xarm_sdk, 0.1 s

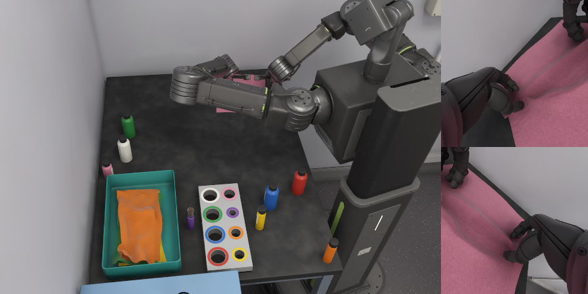R 464 82 13, 1 0 -100, 94 -34 1, 35, tips 12 17 105, 18 61 106, 4 70 106, -11 50 103, -24 51 92. L 520 231 13, 0 -1 -100, -94 34 0, 27, tips 13 -23 105, 18 -60 106, 3 -65 105, -11 -47 103, -24 -49 92. Base. Camera -698 746 1107, 63 -26 -73, -35 -94 3
right.set_servo_cartesian([463.8, 81.8, 13.2, 179.5, -0.4, 70.4])
right.set_gripper_position(373)
right.move_thumb(12.3, 17.3, 104.9)
right.move_index(17.5, 60.8, 105.9)
right.move_middle(3.5, 69.7, 105.7)
right.move_ring(-10.7, 49.7, 102.5)
right.move_little(-23.5, 51.2, 91.6)
left.set_servo_cartesian([520.0, 230.7, 13.0, -179.7, -0.2, -109.8])
left.set_gripper_position(280)
left.move_thumb(12.7, -23.5, 104.6)
left.move_index(17.9, -59.7, 106.0)
left.move_middle(3.2, -65.4, 105.3)
left.move_ring(-10.9, -46.8, 102.7)
left.move_little(-23.6, -48.8, 91.6)
base.move(0.0, 0.0, 0.0)

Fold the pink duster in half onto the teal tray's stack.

right.set_servo_cartesian([463.5, 82.0, 9.7, 180.0, -0.3, 70.4])
right.set_gripper_position(201)
right.move_thumb(12.2, 23.9, 104.9)
right.move_index(17.5, 58.7, 105.2)
right.move_middle(3.5, 69.8, 106.1)
right.move_ring(-10.7, 43.7, 102.5)
right.move_little(-23.5, 46.2, 91.6)
left.set_servo_cartesian([519.4, 231.7, 9.7, -180.2, -0.2, -109.8])
left.set_gripper_position(114)
left.move_thumb(12.7, -27.9, 104.6)
left.move_index(17.9, -57.9, 105.8)
left.move_middle(3.2, -65.2, 105.3)
left.move_ring(-10.9, -40.8, 101.7)
left.move_little(-23.1, -43.8, 91.6)
